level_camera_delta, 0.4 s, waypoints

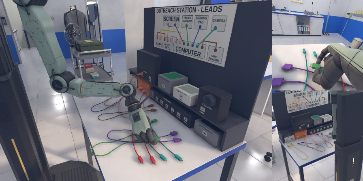R 75 541 621, 46 89 -2, -5 0 -100, 3, tips 21 40 128, 27 71 131, 8 54 75, -14 52 67. Camera 566, -1 42 91, 100 1 0

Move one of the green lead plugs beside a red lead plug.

R474500431500535501497t504523487i502478486m500499500r500500500
